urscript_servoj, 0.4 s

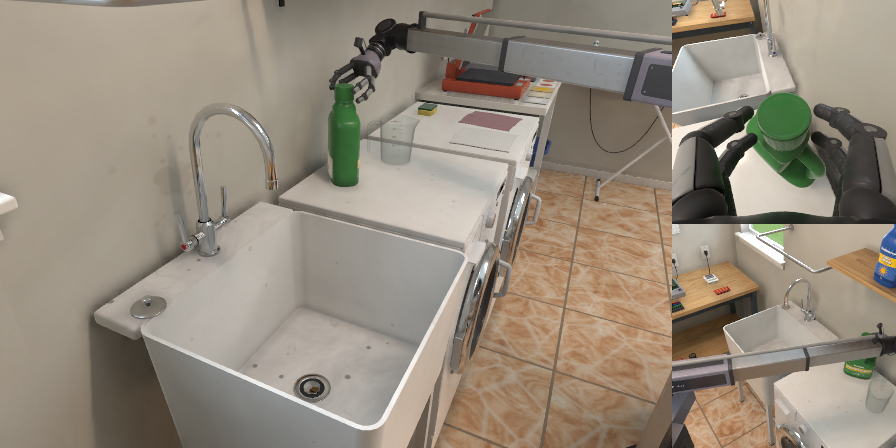R joints 68 284 302 55 -98 -5, 620 -883 1118, 70 43 -57, 52 -86 -1, 66, tips 18 -41 146, 18 41 146, -18 41 146, -18 -41 146. Torso joints 929. Camera 1083 472 1462, -27 -83 -48, -95 30 1
servoj([1.1880, 0.284, 0.302, 0.9561, -1.7095, -0.0846])
rq_move(121)
set_thumb([0.018, -0.041, 0.146])
set_index([0.018, 0.041, 0.146])
set_middle([-0.018, 0.041, 0.146])
set_ring([-0.018, -0.041, 0.146])
set_torso([0.929])

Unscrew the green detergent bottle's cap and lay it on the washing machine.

servoj([1.1671, 0.223, 0.240, 0.9143, -1.1715, 0.2991])
rq_move(122)
set_ring([-0.018, -0.042, 0.146])
